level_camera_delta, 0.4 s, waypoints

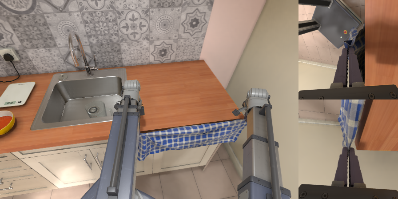R 521 684 524, 31 93 21, -21 -15 97, 3. L -54 685 444, 9 93 -36, -13 37 92, 2. Camera 1637, 0 72 70, 100 0 0

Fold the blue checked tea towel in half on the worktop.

R497500529497502498503 L495500529501501526498
